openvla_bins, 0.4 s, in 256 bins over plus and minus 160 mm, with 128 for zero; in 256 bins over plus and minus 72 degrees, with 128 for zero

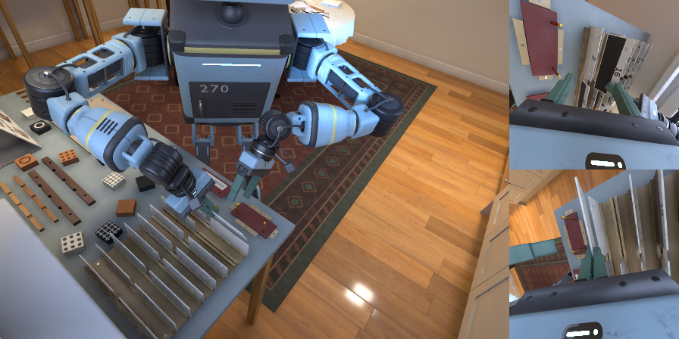R -113 109 784, 41 58 70, -61 75 -26, 2. L -39 68 805, -44 87 23, -46 1 -89, 73. Base. Camera 767, 8 -70 -71

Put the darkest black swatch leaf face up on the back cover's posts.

136 112 148 159 148 112 0 126 127 125 124 125 130 169 128 128 128
